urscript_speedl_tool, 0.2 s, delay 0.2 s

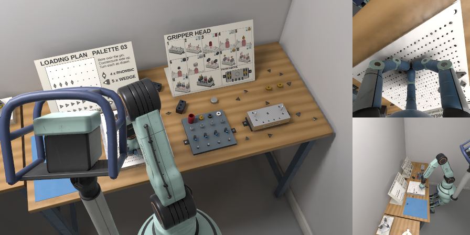R -189 1382 754, 0 100 1, -72 -1 69, 7, tips 0 -12 132, 10 6 132, -10 6 132. Base. Camera 1409, 0 83 56, 100 1 0

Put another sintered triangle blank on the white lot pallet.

speedl(in_tool([0.000, 0.000, 0.000, 0.00, 0.00, 0.00]), a=5)
rq_move(216)
set_thumb([0.000, -0.028, -0.001])
set_index([0.030, 0.014, -0.001])
set_middle([-0.030, 0.014, -0.001])
set_base([0.000, 0.000, 0.00])
